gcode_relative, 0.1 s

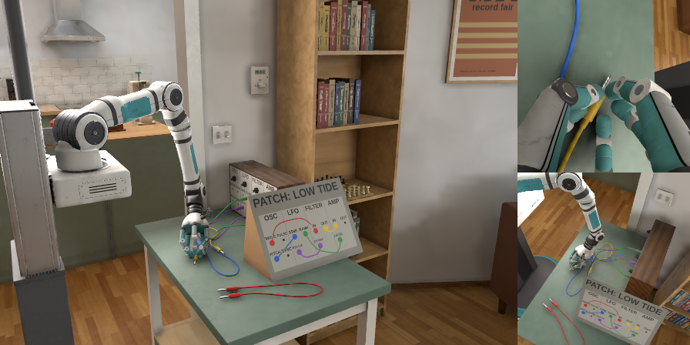R 410 61 31, -30 -66 -69, -78 58 -22, 22, tips 0 -14 146, 16 -5 147, 10 13 146, -16 22 147, -25 -9 147. Base. Camera -113 -1311 735, 48 83 -27, 86 -50 -1

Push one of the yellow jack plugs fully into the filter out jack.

G91 G1 X1.7 Y-0.8 Z-1.2 A-0.1 B0.0 C-0.2 S21.8
